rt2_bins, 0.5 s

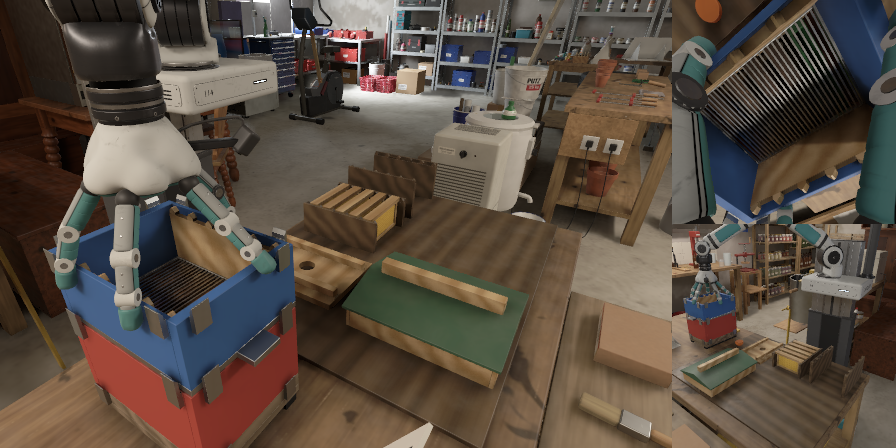R 490 -486 232, 1 1 -100, -10 -99 -1, 158, tips 0 -94 144, 111 -36 131, 52 74 146, -52 74 146, -111 -36 131. Base. Camera 814 -729 467, -40 79 -47, 89 45 1

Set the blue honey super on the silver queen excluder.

0 128 128 128 128 128 128 0 128 103 114 132 127 124 136 146 116 121 146 116 124 127 124 128 128 128
